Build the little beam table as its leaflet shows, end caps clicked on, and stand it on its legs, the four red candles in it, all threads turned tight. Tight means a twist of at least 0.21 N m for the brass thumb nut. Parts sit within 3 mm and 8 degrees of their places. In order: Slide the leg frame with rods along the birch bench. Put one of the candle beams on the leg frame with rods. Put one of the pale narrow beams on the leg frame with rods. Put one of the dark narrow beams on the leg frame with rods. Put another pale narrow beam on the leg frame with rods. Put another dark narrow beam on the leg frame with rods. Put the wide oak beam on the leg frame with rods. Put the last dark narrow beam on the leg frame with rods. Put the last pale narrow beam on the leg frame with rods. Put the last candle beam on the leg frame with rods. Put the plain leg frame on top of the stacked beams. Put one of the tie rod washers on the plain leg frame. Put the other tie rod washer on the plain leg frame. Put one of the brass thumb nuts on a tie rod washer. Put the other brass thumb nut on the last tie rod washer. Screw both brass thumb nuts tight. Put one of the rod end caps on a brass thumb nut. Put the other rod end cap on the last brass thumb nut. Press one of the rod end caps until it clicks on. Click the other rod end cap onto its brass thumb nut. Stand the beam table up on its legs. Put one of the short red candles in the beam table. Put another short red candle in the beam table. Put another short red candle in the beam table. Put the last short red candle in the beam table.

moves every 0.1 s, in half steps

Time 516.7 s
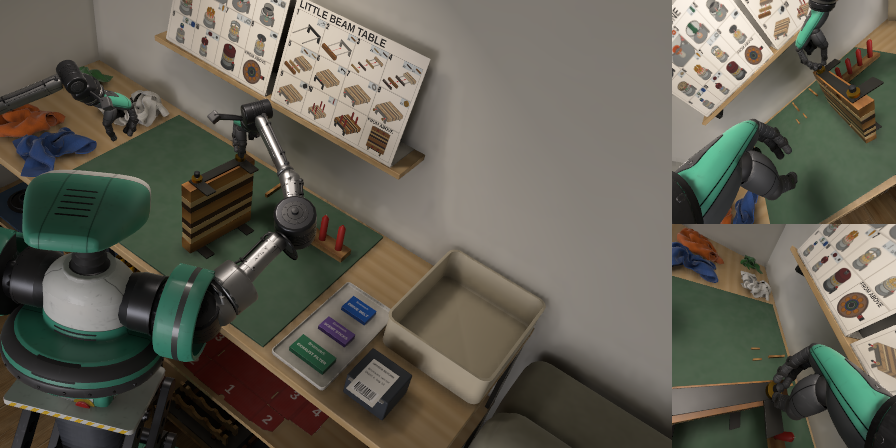C542 R477785631500600500475500597012t515531625i525558626m507558625r490543556l478542551e515756533 L401771616500600500434500424027t515474624i524433625m506433625r490460566l479461559e318745550

Rt500493500i499510500m500511500r500499502
Rt500496500m500508500r500498506l500499504
Rt500499500r500499504l500499503
Rr500497504l501498506
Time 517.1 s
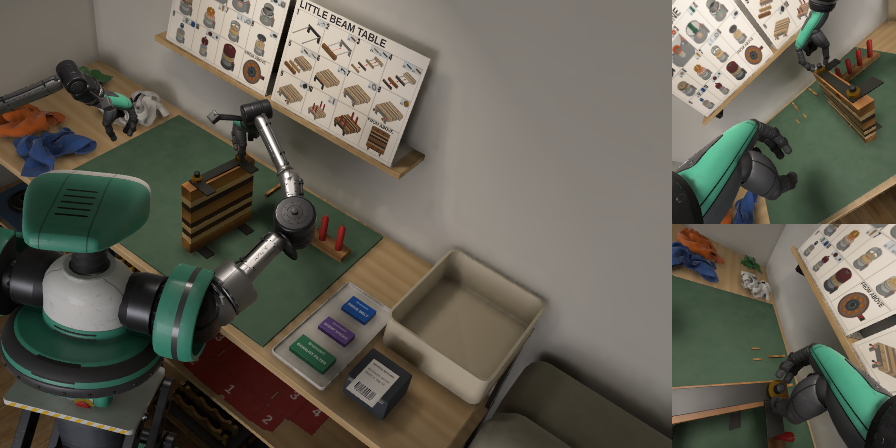C542 R477785631500600500475500597027t515526625i524567626m507567625r490541560l478540554e515756533 L401771616500600500434500424027t515474624i524433625m506433625r490460566l479461559e318745550

Rr500499505l501499504
Rl501499504
hold
Rl500500502
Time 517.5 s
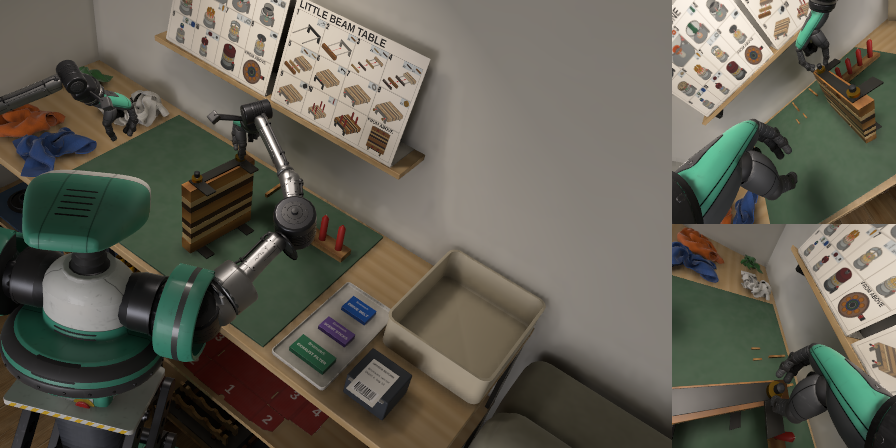C542 R477785631500600500475500597026t515526625i524568626m507567625r490540565l479539559e515756533 L401771616500600500434500424027t515474624i524433625m506433625r490460566l479461559e318745550

Rr500500501
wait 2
R501488498
R501474498
R500458500
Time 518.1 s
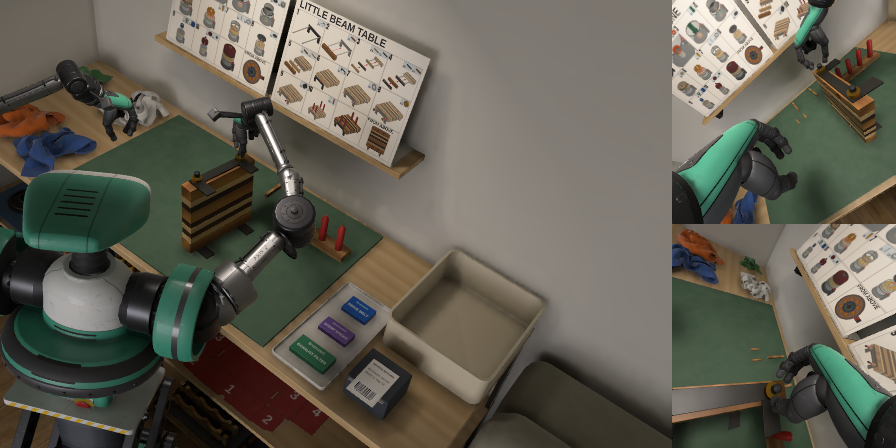C542 R477782631500600500475500597026t515526625i524568626m507567625r490540566l479539560e515756533 L401771616500600500434500424027t515474624i524433625m506433625r490460566l479461559e318745550

R498452499
R498460499
R500474500
hold
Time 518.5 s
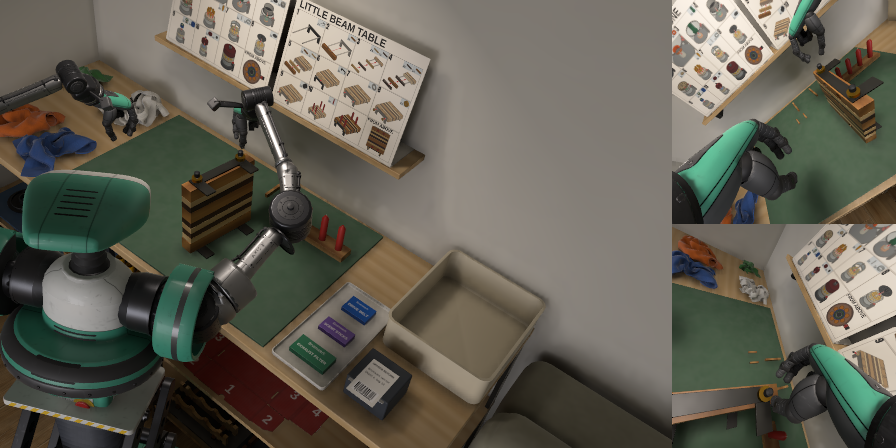C542 R477775631500600500475500597026t515526625i524568626m507567625r490540566l479539560e512753534 L401771616500600500434500424027t515474624i524433625m506432625r490460566l479461559e318745550

R501496498
hold
hold
hold
B500500497
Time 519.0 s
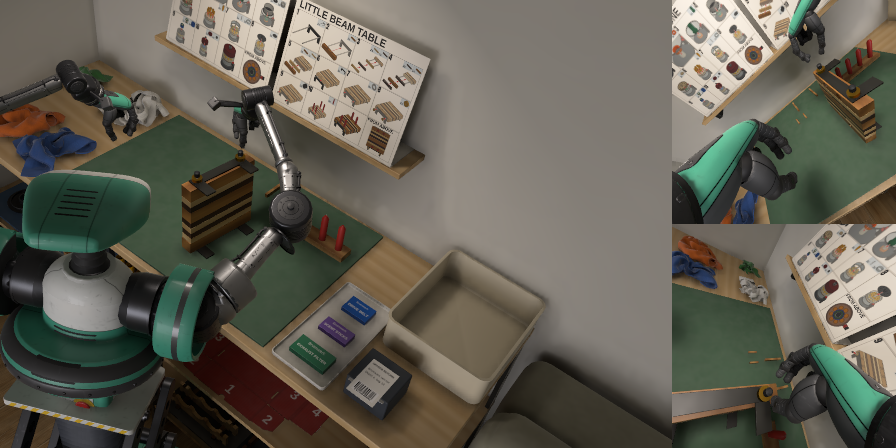C542 R477775631500600500475500597026t515526625i524568626m507567625r490540566l479539560e512753533 L401771616500600500434500424027t515474624i524433625m506433625r490460566l479461559e318745550

B501499489
B501498476
B502497462
R504500500 B502496449
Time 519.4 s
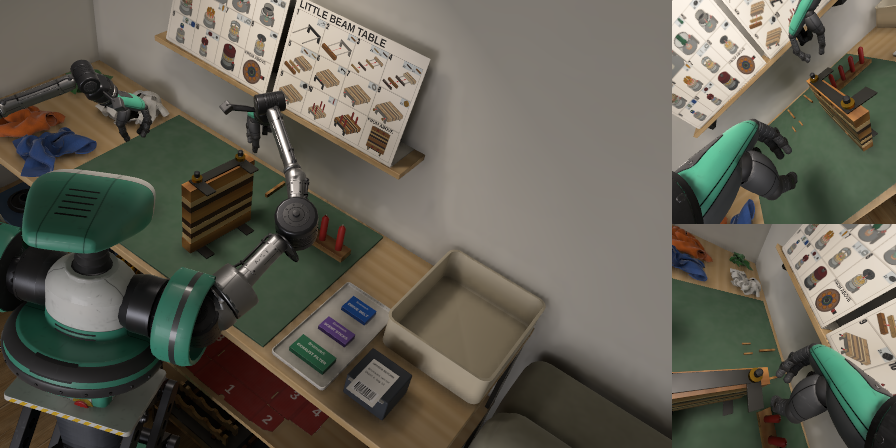C542 R489775626500600500483500598026t515526625i524568626m507567625r490540566l479539560e516753528 L412771617500600500429500430027t515474624i524433625m506433625r490460566l479461559e323745555

B502495438
B501495429
B500495422
B500498414
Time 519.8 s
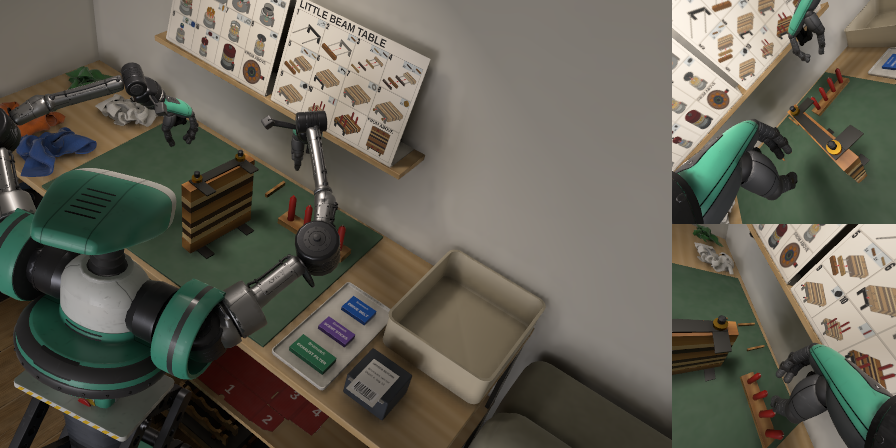C542 R520776611500600499500501600026t515526625i524568626m507567625r490540566l479539560e528753510 L442771615500600500418500443027t515474624i524433625m506432625r490460566l479461559e343745570

B500501408
B501505403
B501510400
B501514400
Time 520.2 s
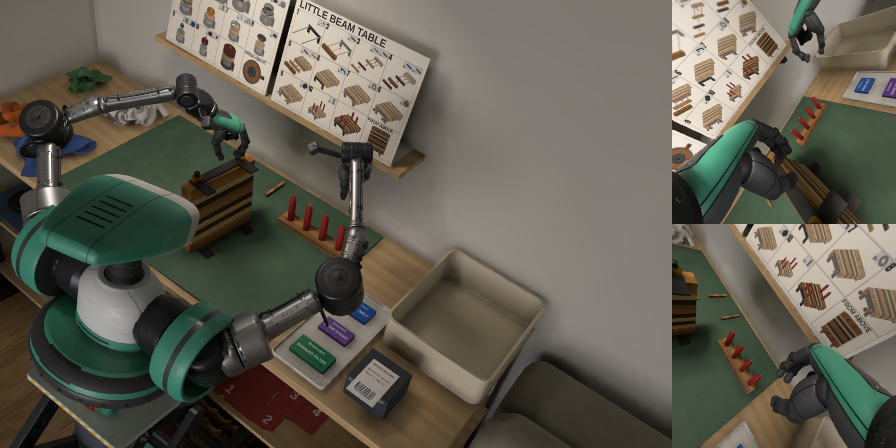C542 R551776586500600499520501598026t515526625i524568626m507567625r490540566l479539560e539753484 L475771605500600500408500461027t515474624i524433625m506432625r490460566l479461559e368745580

B501518405
B502520413
B502521427
B502518444
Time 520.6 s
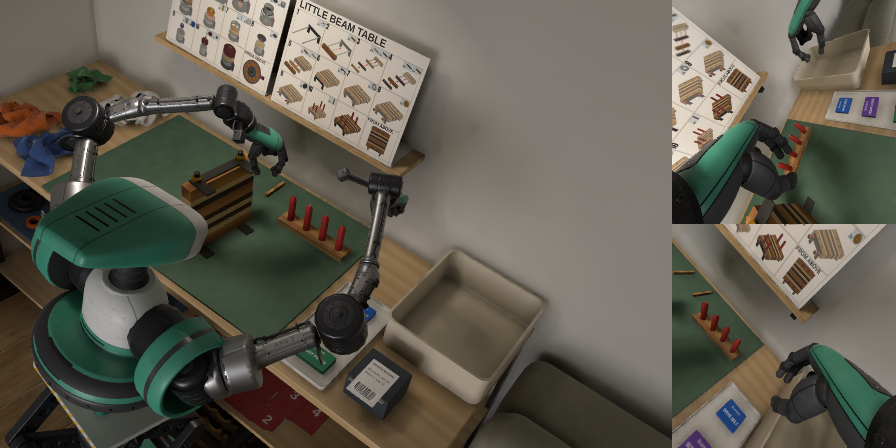C542 R568775560500600500538500592026t515526625i524568626m507567625r490540566l479539560e539753461 L497770593500600500402500478027t515474624i524433625m506432625r490460566l479461559e388745588

B501514464
hold
hold
hold
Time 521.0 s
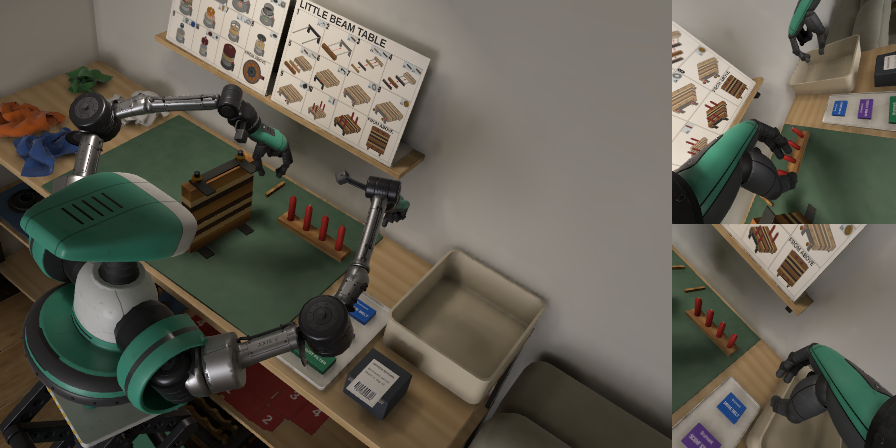C542 R568775557500600499542500591026t515526625i524568626m507567625r490540566l479539560e534753458 L499771593500600500401500483027t515474624i524433625m506432625r490460566l479461559e394745594

hold
hold
hold
hold
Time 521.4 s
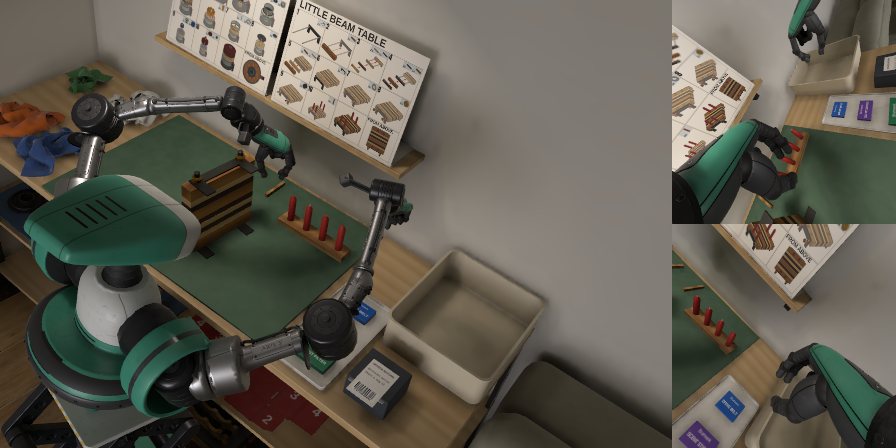C542 R569775556500600500542500591026t515526625i524568626m507567625r490540566l479539560e535753458 L500770592500600500402500483027t515474624i524433625m506432625r490460566l479461559e394745593

hold
hold
hold
hold
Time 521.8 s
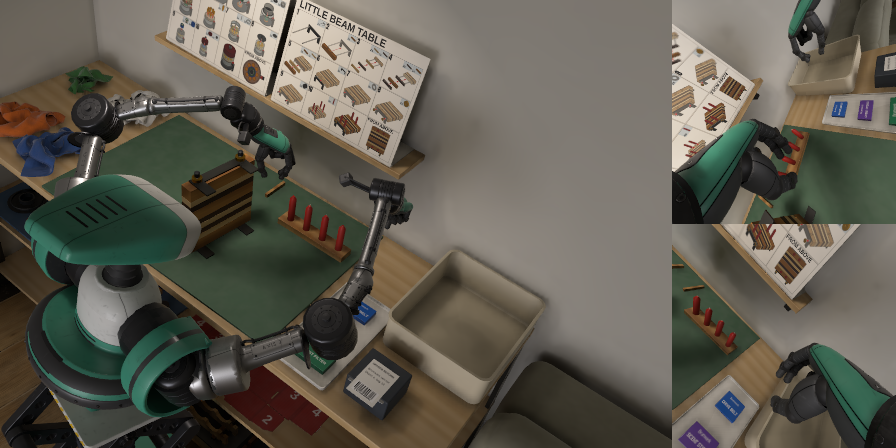C542 R569775556500600500542500591026t515526625i524568626m507567625r490540566l479539560e535753458 L500771592500600500402500483027t515474624i524433625m506432625r490460566l479461559e394745593

Lt500502500i500497501m500499500
Lt500511502i500486503m500492502r500503507l500500502
Lt500525501i499476502m499478502r499496532l501503517
Lt500532499i497468498m498472501r495466553l498486542
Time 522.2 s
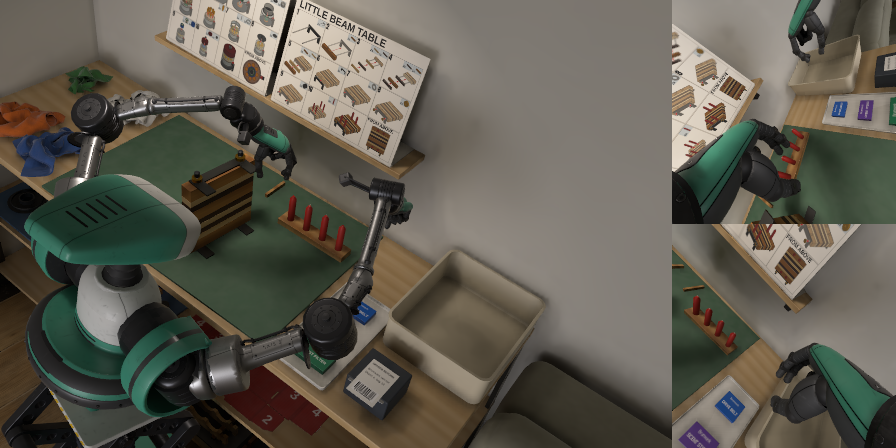C542 R569775556500600500542500591026t515526625i524568626m507567625r490540566l479539560e535753458 L500771592500600500402500483058t515490626i524415628m506419628r491461586l480464569e394745593

Lt500528497i497477497m498471499r496442547l493451545
Li498485497m499480498r496445526l492437526
Lr501466504l493452504
Lr502484498l499476494
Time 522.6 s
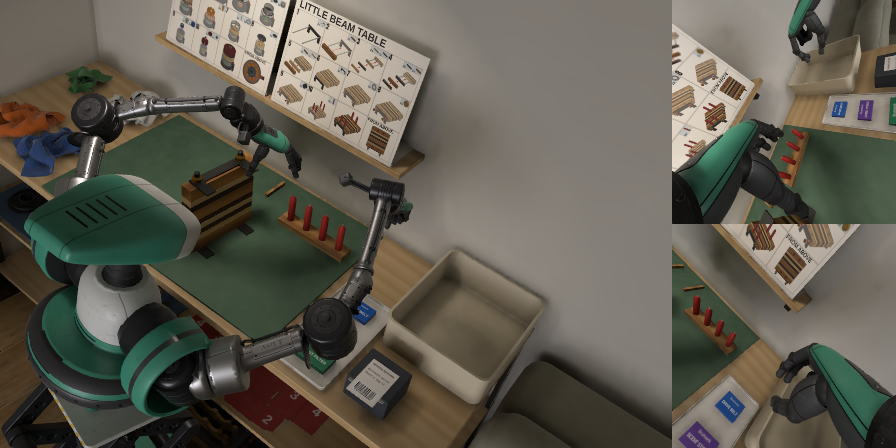C542 R569775556500600500542500591026t515526625i524568626m507567625r490540566l479539560e535753458 L500771592500600500402500483096t515512623i521394624m504394626r486401623l471403606e394745593

Lt500499500i500503501m500500499r502495498l500498500
L494508503501504498500t500494501i500509501m500507499r501504499l502510504
L486518508505512496500t500489501i500511501m500512500r500511500l501508503
L464526521512528488500t500485501i500512500m500512500r500512500l501509503
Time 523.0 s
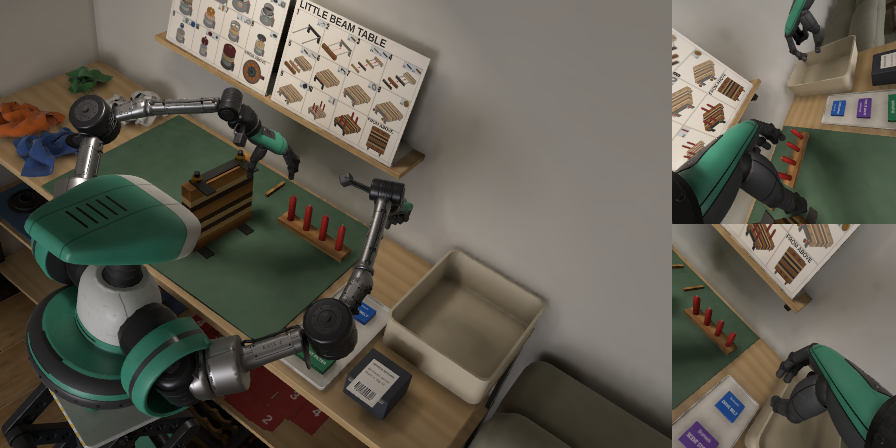C542 R569775556500600500542500591026t515526625i524568626m507567625r490540566l479539560e535753458 L498773593502600502401502488086t515504624i521405626m504402625r487406622l473409608e393746594

L440528534516544481500t500487500i500511499m500513500r500512500l500506501
L413522549518558473500t500488500i500510500m500512500r500505500
L393518560518566466500t500496500i500502500m500502500r500504500l500501500
L383518568515568463500i500502500m500501500r500501500l500501500
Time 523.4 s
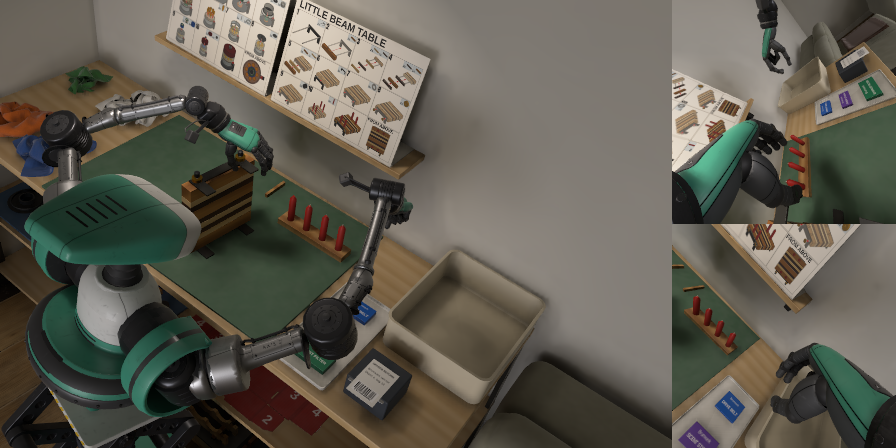C542 R569775556500600500542500591026t515526625i524568626m507567625r490540566l479539560e535753458 L482777603525596509407521529064t515492624i521414625m504413625r487414622l473414609e374761595

L386524572512566463500t500501500m499500500r500503500l500501500
L401530565507556469500t500495500i500504500m500503500l500501500
L424536555502544478500t500499500i500501500m500501500r500501500
L449536539499528486500t500499500i500501500l500499500
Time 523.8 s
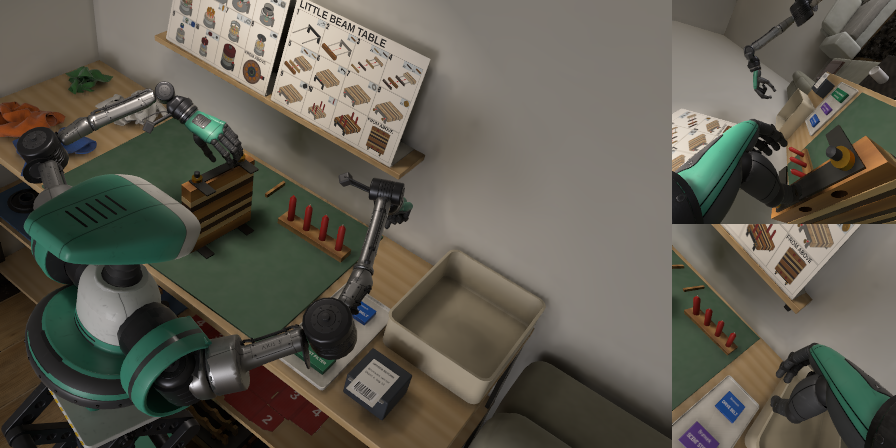C542 R569775556500600500542500591026t515526625i524568626m507567625r490540566l479539560e535753458 L464783615545589501428536559060t515490624i521416625m504414625r487416622l473415609e360772591

L470528524500516493500m500502500
L487516511t500499500m500503500
L494506503500504500500t500499500
hold
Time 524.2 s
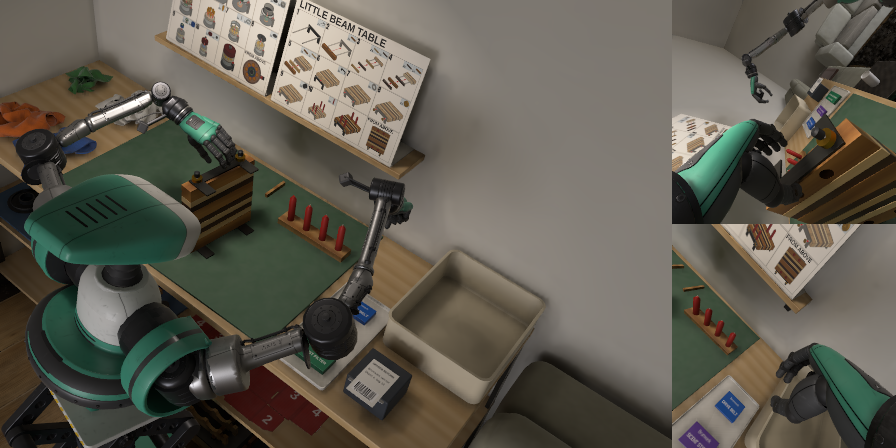C542 R569775556500600500542500591026t515526625i524568626m507567625r490540566l479539560e535753458 L462786617548588499432538563059t515490624i521416625m504416625r487416622l472414609e359773590

L500500500500500500500
hold
hold
L503504499
L508512498
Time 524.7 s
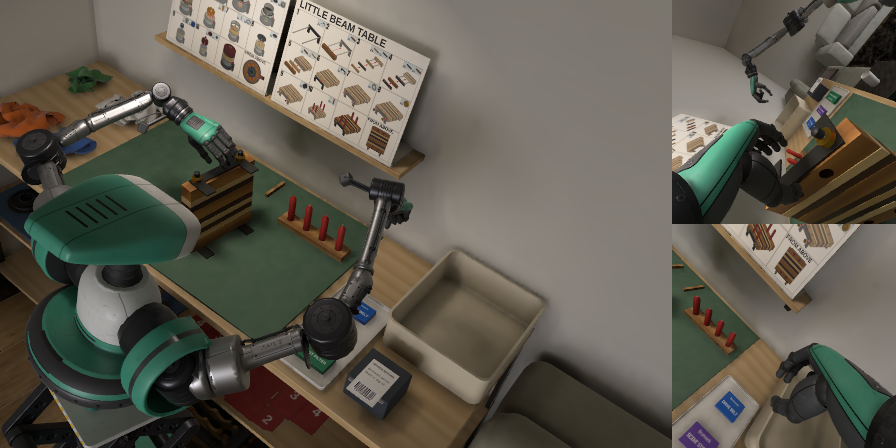C542 R569775556500600500542500591026t515526625i524568626m507567625r490540566l479539560e535753458 L462787617548588499432538563059t515490624i521416625m504417625r487416622l472414609e359773590

L508522498499498502500
L508530498
L503536499
L501538498
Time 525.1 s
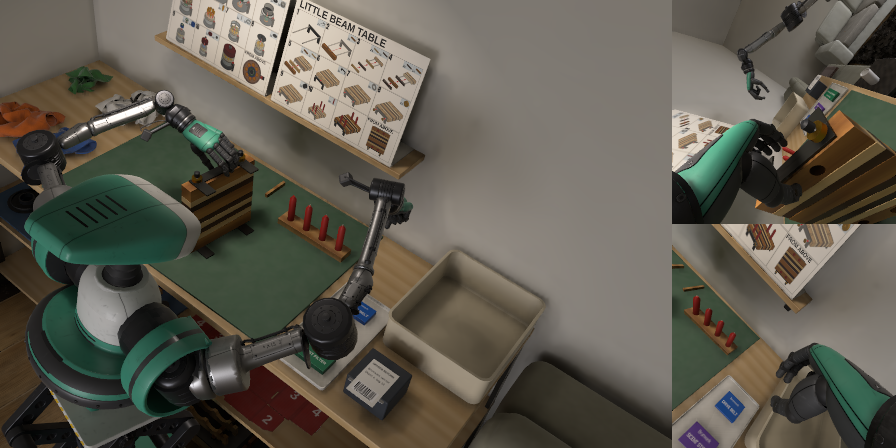C542 R569775556500600500542500591026t515526625i524568626m507567625r490540566l479539560e535753458 L463793617547588499431537562059t515490624i521416625m504417625r487416622l472414609e359774590

L500536500
L500534500
L500526500
L500518500
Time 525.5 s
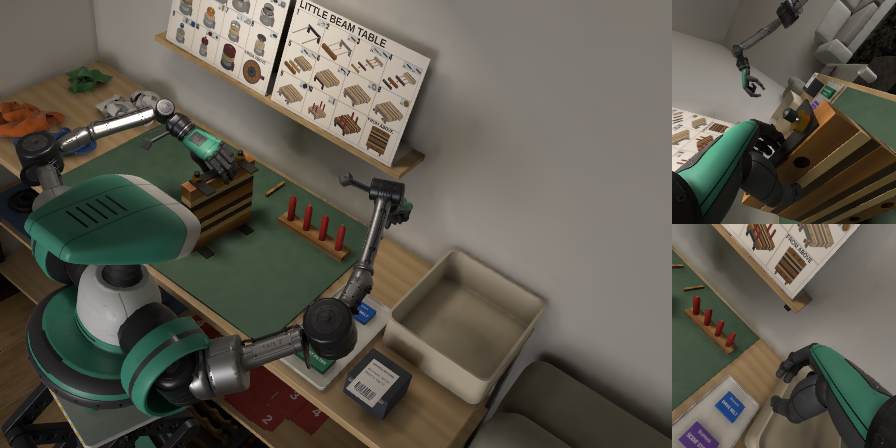C542 R569775556500600500542500591026t515526625i524568626m507567625r490540566l479539560e535753458 L463799617547588499431537562059t515490624i521416625m504417625r487416622l472414609e358775590

L500508500
hold
hold
Lt500497500i500503500m500503500r500503500l500503500
Lt500492500i500509500m500508500r500508500l500508500
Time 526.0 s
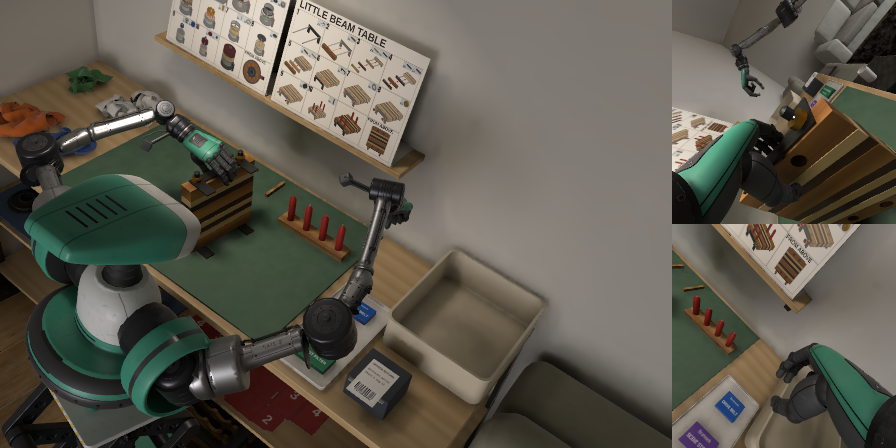C542 R569775556500600500542500591026t515526625i524568626m507567625r490540566l479539560e535753458 L463800617547588499431537562056t515489624i521418625m504418625r487417622l473416609e358775590

Lt500488500i500512500m500512500r500512500l500512500
Lt500489500i500512500m500512500r500512500l500511500
Lt500498500i500512500m500512500r500512500l500511500
Lt501487497i500504499m500501499r500503499l500502500
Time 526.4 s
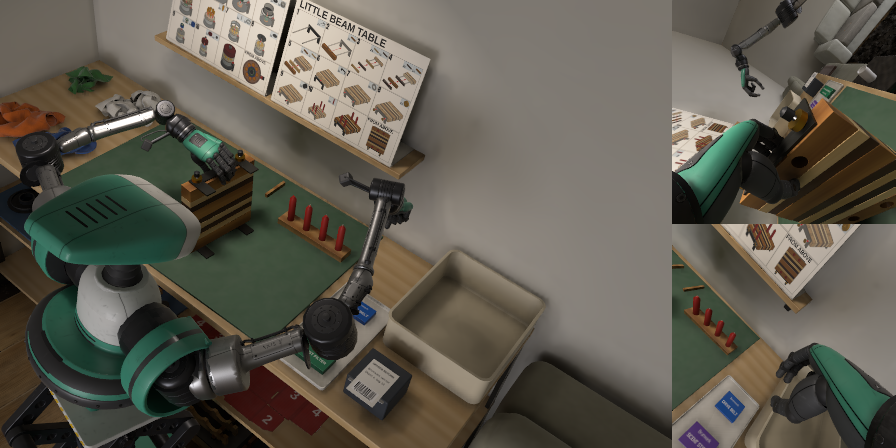C542 R569775556500600500542500591026t515526625i524568626m507567625r490540566l479539560e535753458 L463800617547588499431537562039t515484625i521432626m504430626r487427623l472430609e358775590

L500500500t503470491i500509497m500503497r501505498
Lt505455484i499513495m500505497r501506498
Lt504460486i499516495m500508497r501507498l500502500
Lt505460485i499521494m500513496
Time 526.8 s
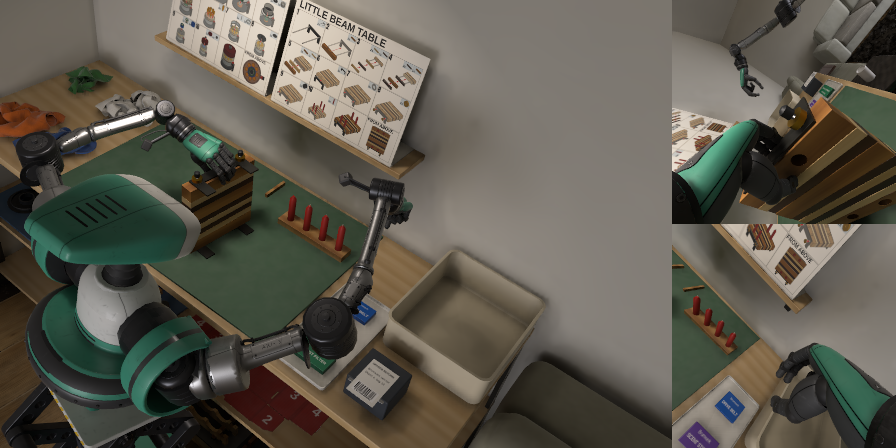C542 R569775556500600500542500591026t515526625i524568626m507567625r490540566l479539560e535753458 L463800617546589499431537562035t514479624i521430625m504427625r488424622l472427609e358775590

Lm500514496
Ll501504500
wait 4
L499498497
hold
hold
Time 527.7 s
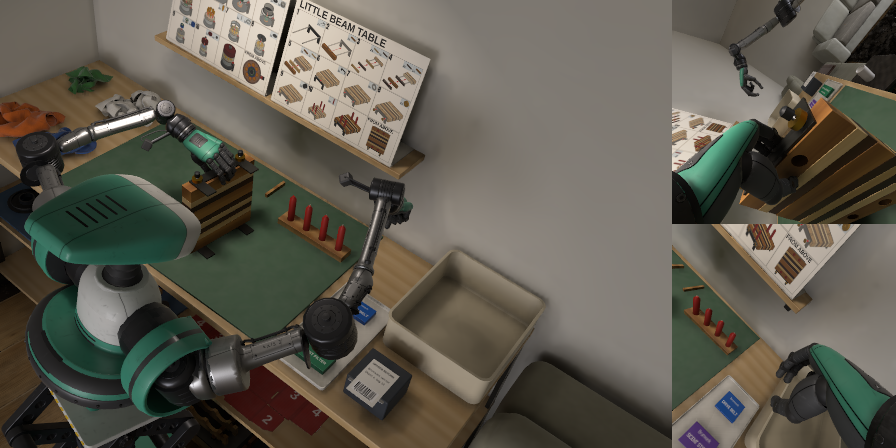C542 R569775556500600500542500591026t515526625i524568626m507567625r490540566l479539560e535753458 L463800617546589500431536562035t515479624i521431625m504428625r488425622l472429609e358775590

hold
L507498492500500500500
L515496486505500503500
L525494478508500507500
L532492470510500511500t505458484m501511496l500503499
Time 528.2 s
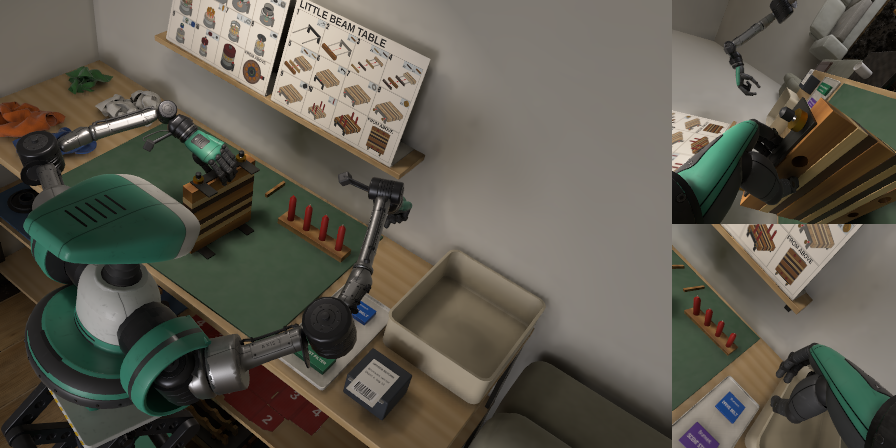C542 R569775557500600500542500591026t515526625i524568626m507567625r490540566l479539560e535753458 L465800616543590503430532563035t515480624i521432625m504430625r488426621l472430609e359775590

L538492464512500514500
L542492460514500515500
L546494458515500518500t509458484r500505499
L547496456517500519500
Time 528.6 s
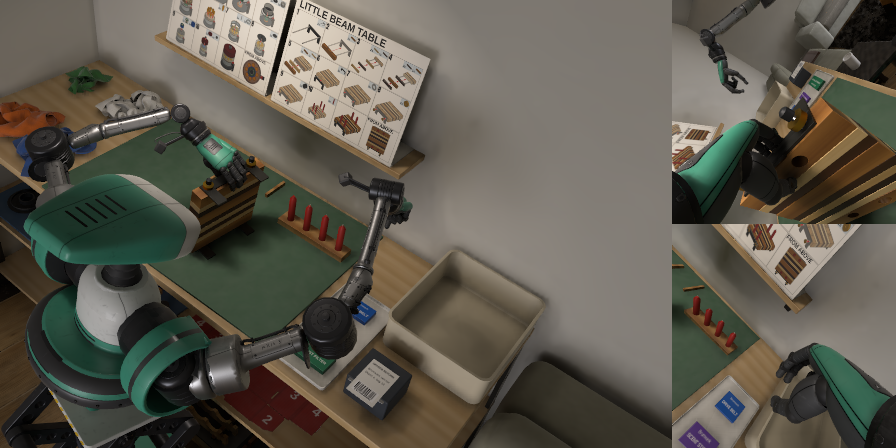C542 R569775556500600500542500591026t515526625i524568626m507567625r490540566l479539560e535753458 L472798610532594513427516566034t512480624i521432625m505429625r488426621l472431609e364772593

L550500455518500520500
L552504452520498521500
L555510451519498523500e566468518
L556514449521500524500e572464512
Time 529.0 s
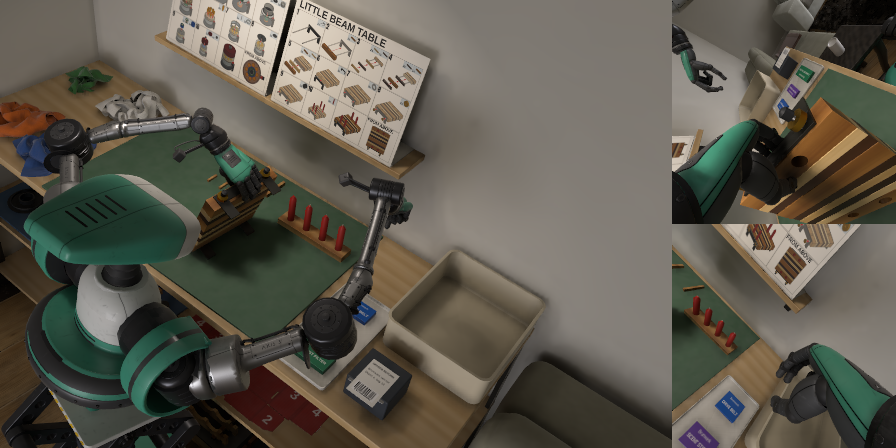C542 R569775556500600500542500591026t515526625i524568626m507567625r490540566l479539560e535753458 L481799602517595526426495567034t512480624i521431625m505429625r488426622l472431609e376767597

L556518449521500524500t510458484e582462511
L553524450522500525500e586468507
L552528452522498525500e591464500
L552532452522498525500e597464493
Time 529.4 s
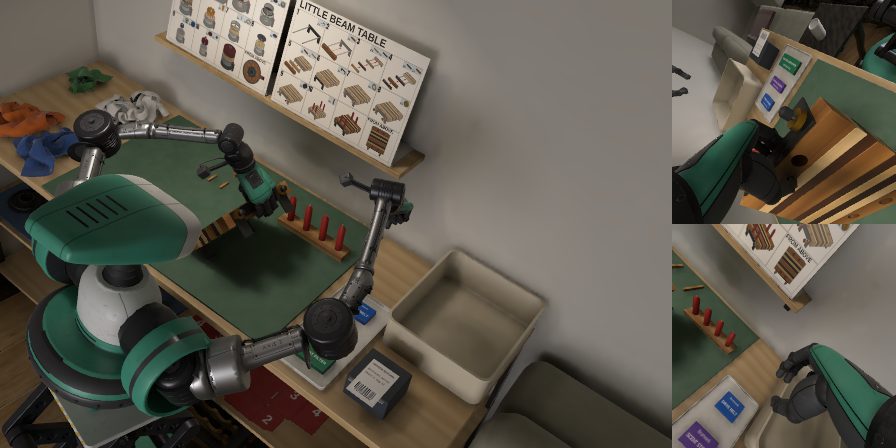C542 R569775556500600500542500591026t515526625i524568626m507567625r490540566l479539560e535753458 L491802592500591542430470564035t513479624i521431625m505429625r488425622l472431609e394759598

L549538452522498525500
L547542456522500525500t511459484m499513496r499507499
L543544458523500523500
L541548462523498523500
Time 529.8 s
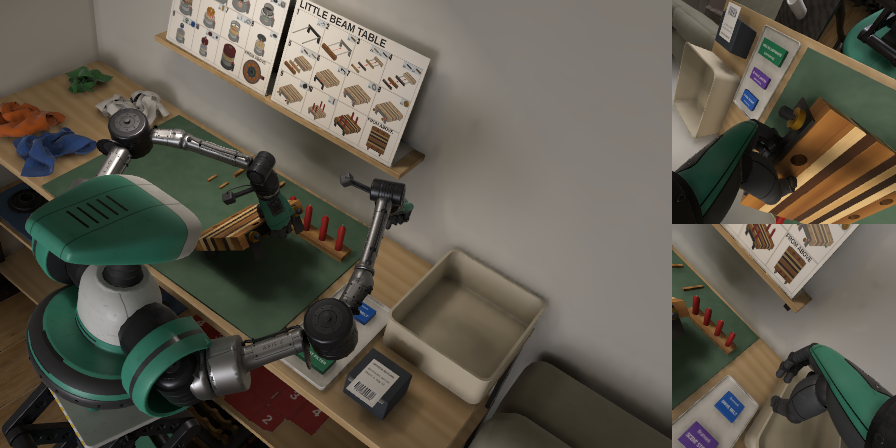C542 R570775556500600500542500591026t515526625i524568626m507567625r490540566l479539560e535753458 L500810584483580557438447557035t513478624i521430625m504428626r487425622l472431609e415754594

L538550464522498522500
L534550467522498522500t512460484i500522492m501514494
L531550472520498521500e585508455
L527552474520498521500e581508450
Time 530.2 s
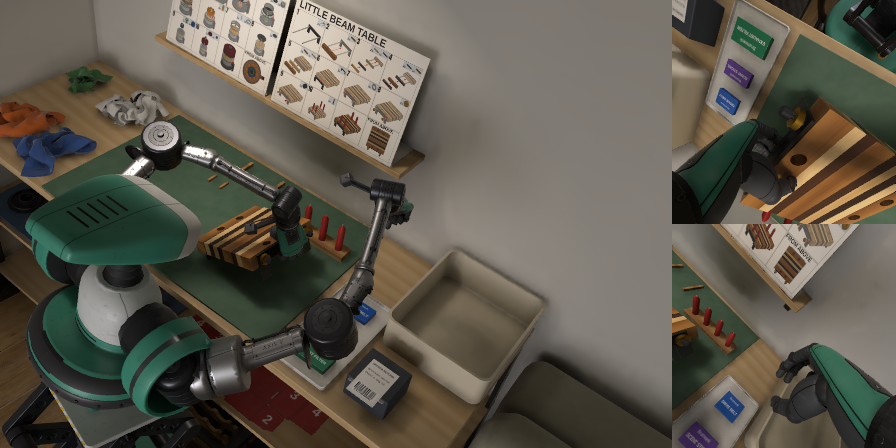C542 R570776556500600500542500591026t515526625i524568626m507567625r490540566l479539560e535753458 L507820578470566569449428547035t513478624i521430625m504427626r487424622l472431609e435754585

L523550477519498518500e571518451
L519548479519498516500e564528454
L515544483517498515500e553528457
L512544484515498514500t512461485i498523492r501509498e549528457
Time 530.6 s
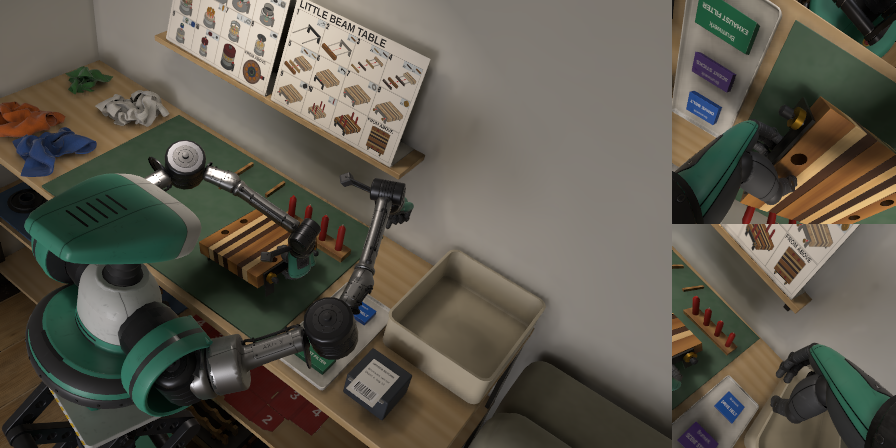C542 R569775556500600500542500591026t515526625i524568626m507567625r490540566l479539560e535753458 L512829574461551577461415536035t513478624i522429625m505427626r487424622l472430609e449759575

L512538488513498513500
L510534492513498510500
L506526494510498506500
L503520495509498505500
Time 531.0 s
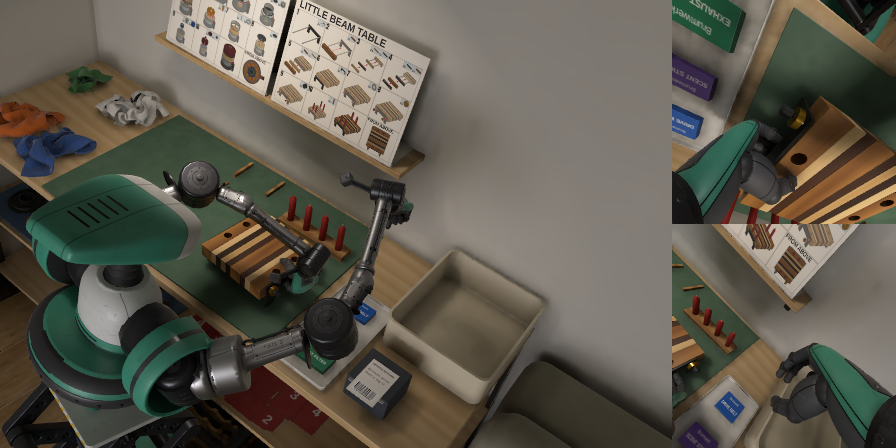C542 R570775556500600500542500591026t515526625i524568626m507567625r490540566l479539560e535753458 L514837572456538581471408528035t513477624i521429625m505427626r487423622l472430609e457766566

L502506497e506518494
L501500498e500510504
Lt513461484e495502509
hold
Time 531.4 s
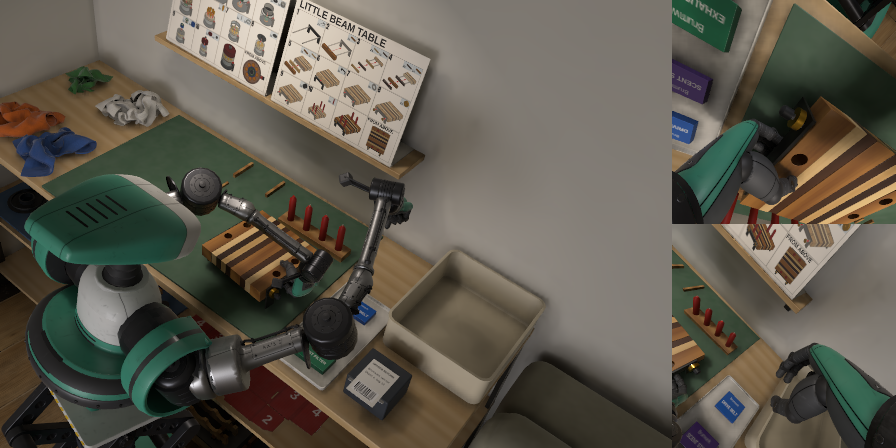C542 R569776556500600500542500591026t515526625i524568626m507567625r490540566l479539560e535753458 L514838571455535582474407525035t514478624i521430625m505428625r487424622l472431609e459769565

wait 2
Lt512462486i499522493r500508498
L500502500t506481496i500511498m500507498r500504499
Lt499500500i500499500m500499500r500499500l500499500
Lt500501500
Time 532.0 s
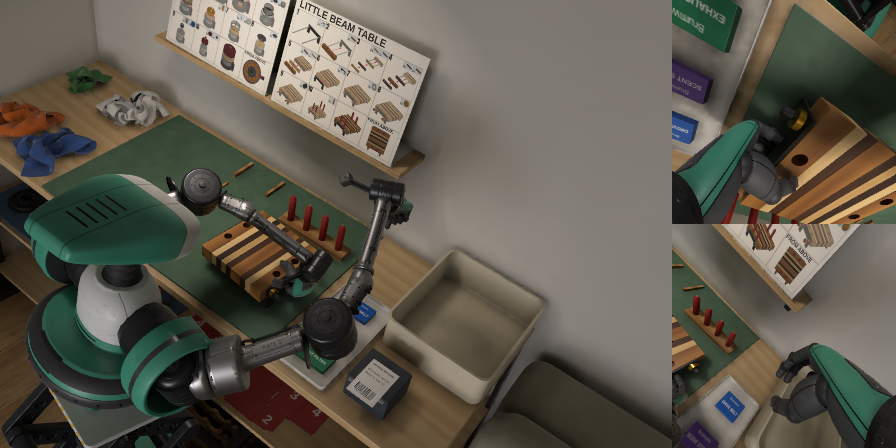C542 R569775556500600500542500591026t515526625i524568626m507567625r490540566l479539560e535753458 L514838571455535582473407525036t514480624i521430626m505427626r487424622l472431609e459769565

Lt501501500i500498500m500498500r500498500l500497500
Lt501500500i500498500m500498500r500498500l500497500
Lt501501500i500497500m500497500r500496500l500496500
Lt501506500i500493500m500493500r500493500l501491500
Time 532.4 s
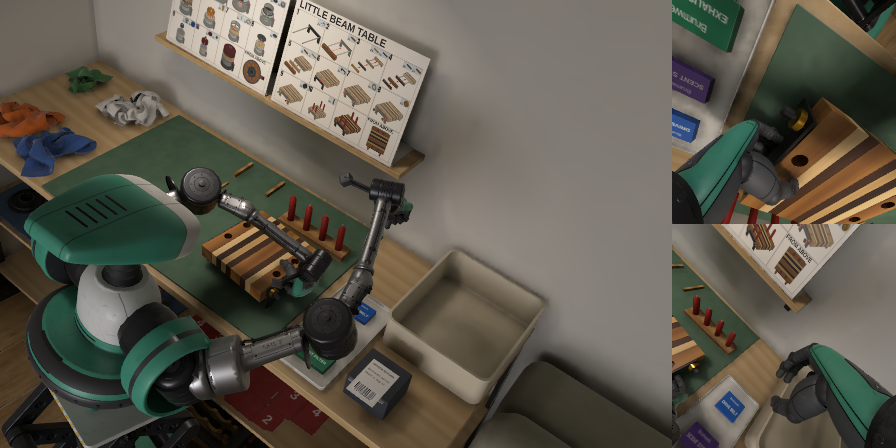C542 R569775556500600500542500591026t515526625i524568626m507567625r490540566l479539560e535753458 L514838571455536582472408526042t514482624i521427625m505425626r487421622l472428609e458768565

Lt502506500m499496500r500496500
Lr500500499
Lt501500500r500503499l500496501
L502498497
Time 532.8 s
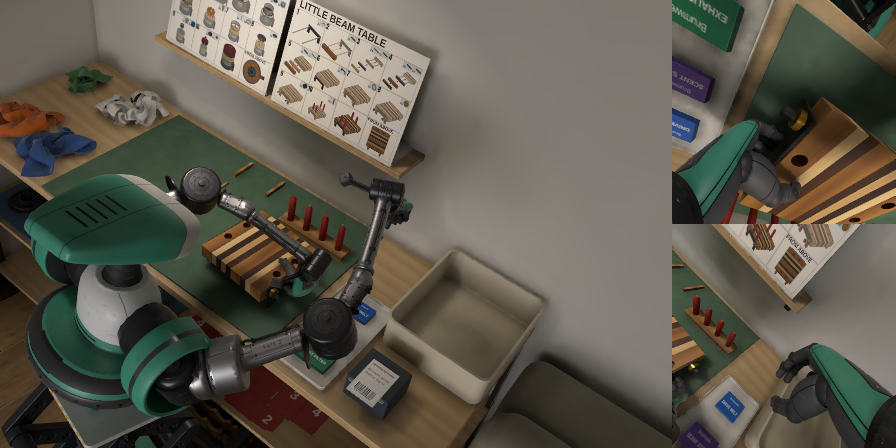C542 R569775556500600500542500591026t515526625i524568626m507567625r490540566l479539560e535753458 L514838571455537582471408526052t515487624i521421625m504420626r487419621l473418609e458768565

L507498492r500501500
L516498484e510518487
L526498476t499499500e515530479
L532498470e520536470
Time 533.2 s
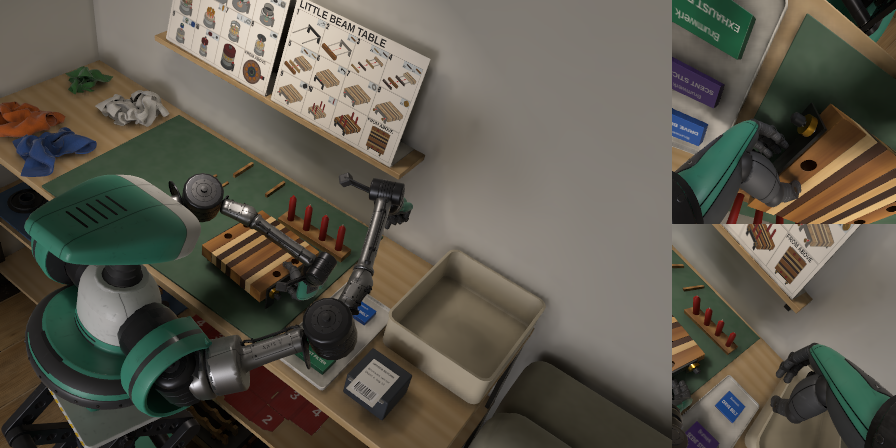C542 R569775556500600500542500591026t515526625i524568626m507567625r490540566l479539560e535753458 L518838568455537581471408526051t515486624i521421625m504420626r487420621l472418610e460772563

L535494468e522534459
L533486468e520528458
L531472472e516518461
L522468478e513508470
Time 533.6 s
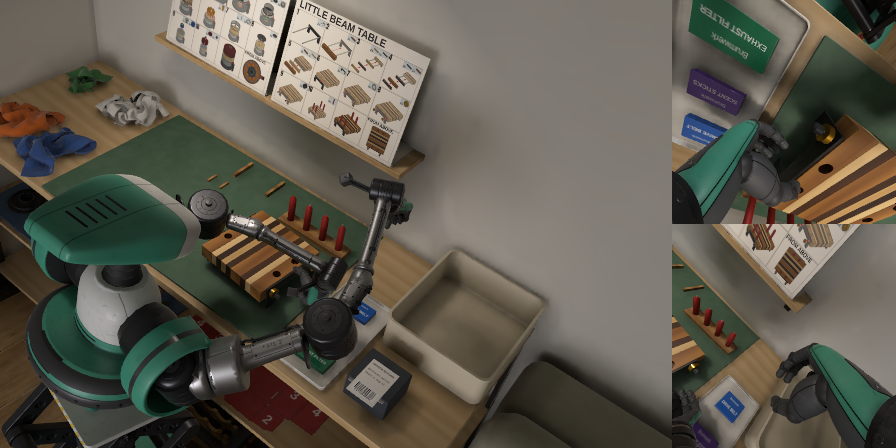C542 R569775556500600500542500591026t515526625i524568626m507567625r490540566l479539560e535753458 L524834562455537581471408526050t515486624i521421625m504420626r487420621l472418610e464777555

L515472486e508504479
L509482493
hold
L501498498
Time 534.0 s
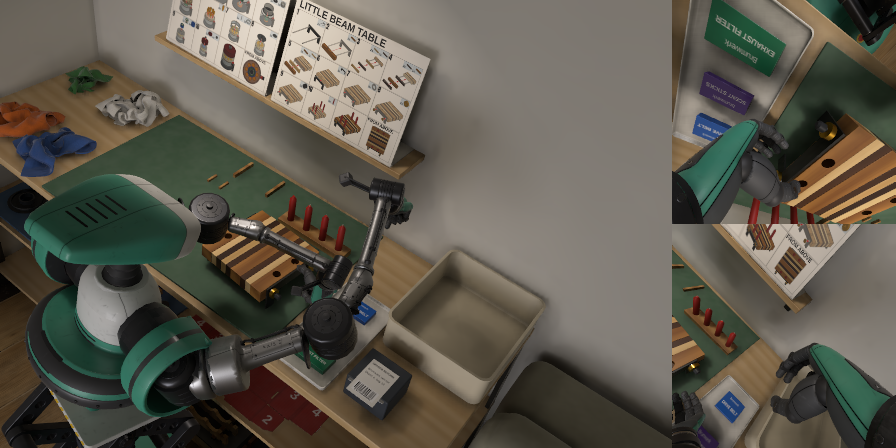C542 R569775556500600500542500591026t515526625i524568626m507567625r490540566l479539560e535753458 L526832560455537582471408526050t515486624i521421625m504420626r487420621l472418610e465777552

L500498500
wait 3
Lt500501501i500498501
Lt500507501i501491501m500495500r500508498l500503500
Lt500516501i502482501m501486501r501523487l503520497
Lt500522499i502481499m502478500r502539464l506539480
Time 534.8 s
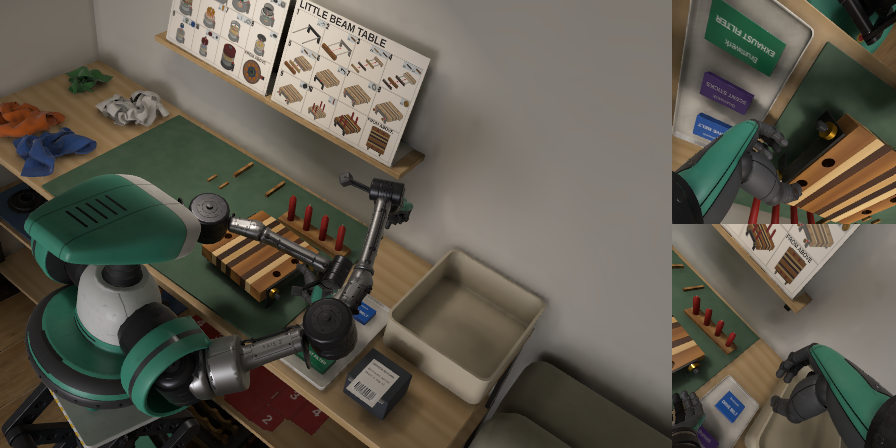C542 R569775556500600500542500591026t515526625i524568626m507567625r490540566l479539560e535753458 L526831560455537582471408526064t515492625i522411627m504415626r488429618l473424610e465777552

Lt500520497i502483497m502479499r502530455l506540458
Lt500512498m502486499r502516463l503522454
Lr501503482l500505471
Ll500499492
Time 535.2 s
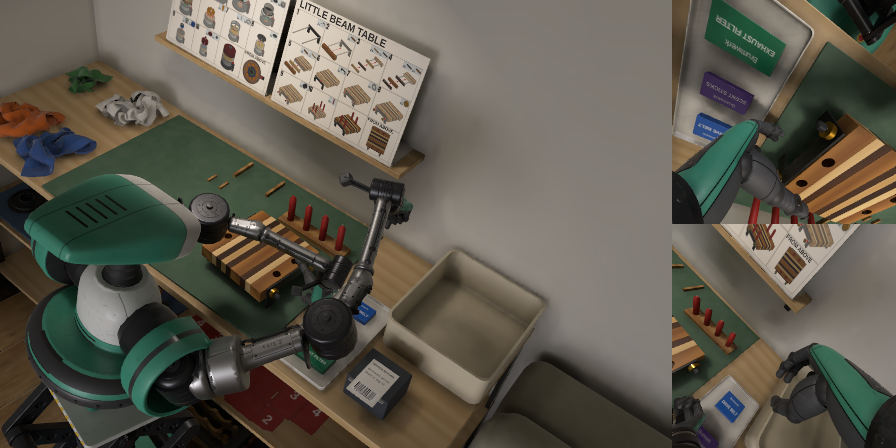C542 R569775556500600500542500591026t515526625i524568626m507567625r490540566l479539560e535753458 L526831560455537582471408526096t515512623i524395624m506394626r490460572l478462563e465777552

Li500501500r500500494l501499497
L498492503497496498500t500494501i500511501m500506499
L492480509491490495500t500489501i500516501m500512499
L490462524484476488500t500484501i500515501m500511500
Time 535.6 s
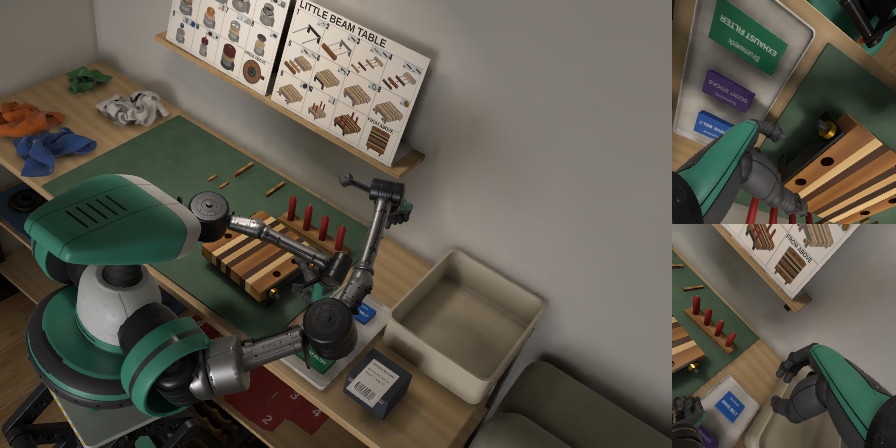C542 R569775556500600500542500591026t515526625i524568626m507567625r490540566l479539560e535753458 L526830561454539579469409527090t515507624i524405625m507400625r490460566l479461560e464776554

L488450544474460480500t500487500i500513500m500512500
L492446565468446472500t500488500i500513500m500513500
L494450578465440465500t500487500i500512500m500512500
L498458585466438459500t500487500i500505500m500512500
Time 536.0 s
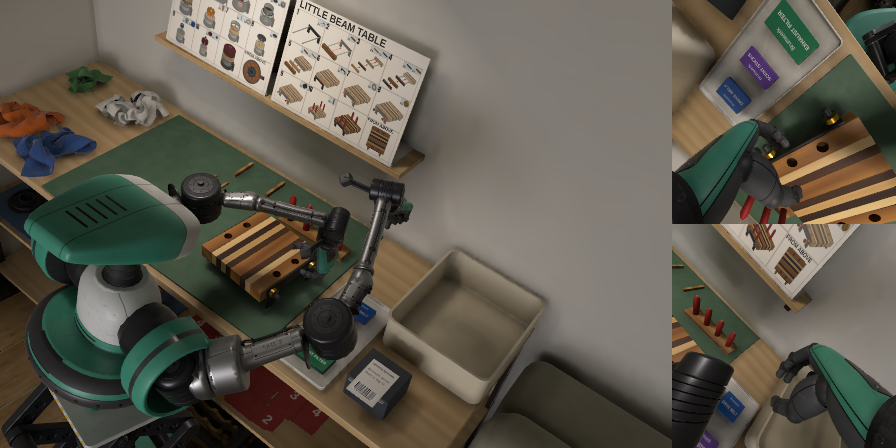C542 R569775556500600500542500591026t515526625i524568626m507567625r490540566l479539560e535753458 L524821571441562552444422530057t515490624i524421625m507415625r490460566l479461559e458772566

L498464590471436455500t500495500i500505500m500510500
L498472594477436452500t501491499i500506499m500505499r500499499l500500499
L497476596483436450500t501500500i500502500m500501500r500499500l500501500
L495482599488438449500t500497500i500501500m500502500l500500501
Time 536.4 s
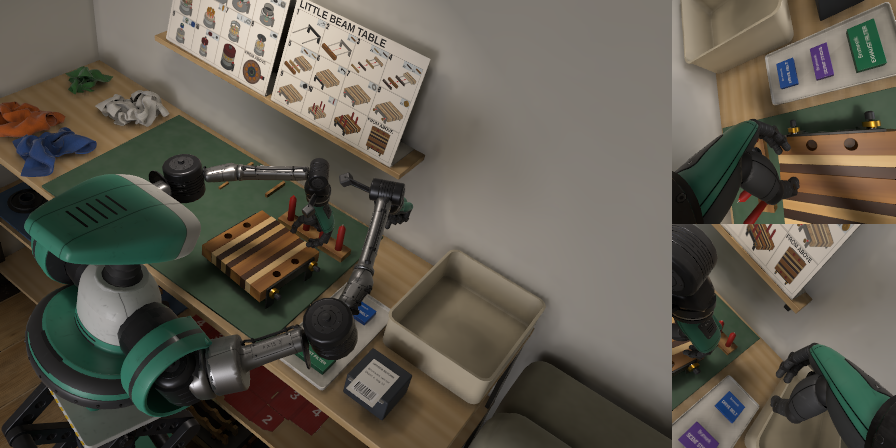C542 R569775556500600500542500591026t515526625i524568626m507567625r490540566l479539560e535753458 L524816588451586514414450509040t515481624i524427625m506424625r490460565l479461559e444773582

L493486605494438448500t501485497i499507499m500510498r500500498l500500499
L489492612498438448500t500499500i500499500m500502500r500501500l500499500
L486494617503438448500t500494499i500502500m500503500l500500499
L481502619508446456500t499508502i501495501m500496502r500500501l500500501
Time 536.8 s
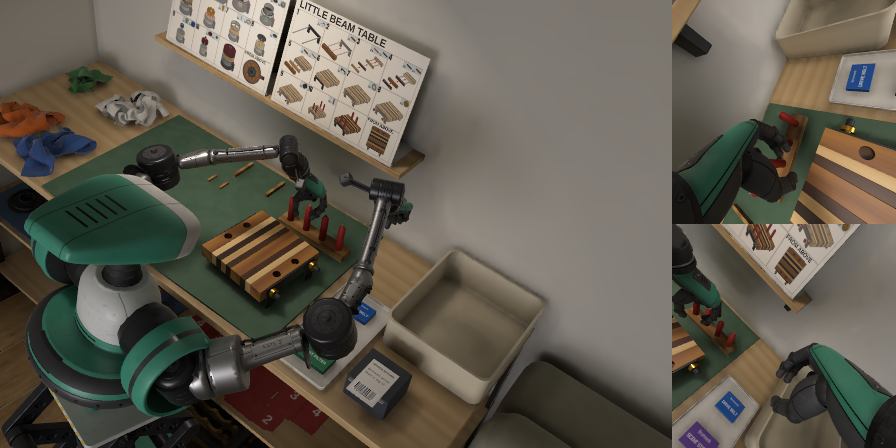C542 R569775556500600500542500591026t515526625i524568626m507567625r490540566l479539560e535753458 L524814609483599497406483471033t515476623i523428625m507428624r490460565l479461559e426777594

L476510618510456464500m500498501
L475514606509472477500
L473516589t500502500i500499500
L477514563
